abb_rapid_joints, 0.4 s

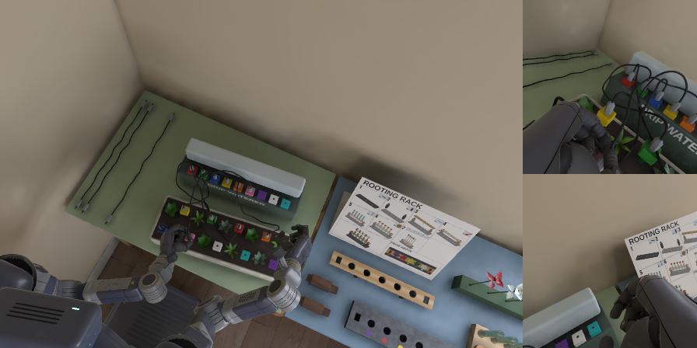R joints 10 29 29 113 24 -93 28, 519 -322 301, 48 57 -66, 77 -64 0, 12, tips 17 28 106, 17 66 108, 7 43 74, -10 40 66, -21 39 59. L joints -80 2 18 104 -55 -83 138, 409 -40 149, 66 -47 -58, -52 -85 9, 0, tips 19 -42 105, 20 -50 106, 6 -45 63, -10 -43 56, -22 -42 51. Torso joints 626. Base. Camera 200 -272 1477, 36 7 -93, 40 -91 8
T_ROB_R: MoveAbsJ [9.6,28.7,29.2,113.3,24.3,-93.1,27.6], vmax, fine, tool0;
T_ROB_R: g_MoveTo 11.5;
T_ROB_R: Set_thumb [17.4,27.8,106.4];
T_ROB_R: Set_index [17.4,65.7,107.9];
T_ROB_R: Set_middle [6.7,43.0,73.7];
T_ROB_R: Set_ring [-9.6,40.3,65.6];
T_ROB_R: Set_little [-21.3,38.8,59.2];
T_ROB_L: MoveAbsJ [-80.2,2.3,17.6,103.8,-55.4,-83.4,137.6], vmax, fine, tool0;
T_ROB_L: g_MoveTo 0.0;
T_ROB_L: Set_thumb [19.4,-41.5,105.0];
T_ROB_L: Set_index [19.9,-50.3,106.2];
T_ROB_L: Set_middle [6.2,-44.8,62.7];
T_ROB_L: Set_ring [-10.1,-42.6,55.9];
T_ROB_L: Set_little [-21.8,-41.5,51.0];
Set_torso [626.3];
Set_base [0.0,0.0,0.0];

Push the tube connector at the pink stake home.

T_ROB_R: MoveAbsJ [9.6,28.8,29.1,113.3,24.3,-93.2,27.6], vmax, fine, tool0;
T_ROB_R: g_MoveTo 12.9;
T_ROB_R: Set_thumb [17.1,27.4,106.7];
T_ROB_R: Set_index [17.1,66.1,108.0];
T_ROB_R: Set_middle [6.7,43.0,73.8];
T_ROB_R: Set_ring [-9.7,40.3,65.8];
T_ROB_R: Set_little [-21.2,38.8,59.2];
T_ROB_L: MoveAbsJ [-80.1,2.2,17.5,103.9,-55.1,-83.9,136.8], vmax, fine, tool0;
T_ROB_L: g_MoveTo 0.5;
T_ROB_L: Set_thumb [17.9,-36.5,105.0];
T_ROB_L: Set_index [18.9,-57.8,105.7];
T_ROB_L: Set_middle [6.3,-42.8,70.4];
T_ROB_L: Set_ring [-10.1,-40.6,61.9];
T_ROB_L: Set_little [-20.8,-40.0,56.0];
